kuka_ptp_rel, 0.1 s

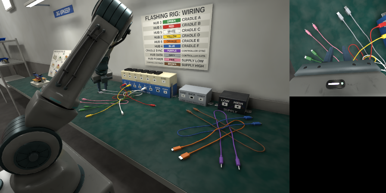R joints 14 45 67 105 -45 38 -5, 502 353 83, 13 41 -90, 96 -27 1, 29. Torso joints 459. Base. Camera 22 -413 382, 68 61 -40, 64 -77 -9

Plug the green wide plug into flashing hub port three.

PTP_REL {A1 1.08, A2 2.05, A3 2.77, A4 0.66, A5 0.46, A6 2.33, A7 -6.56}
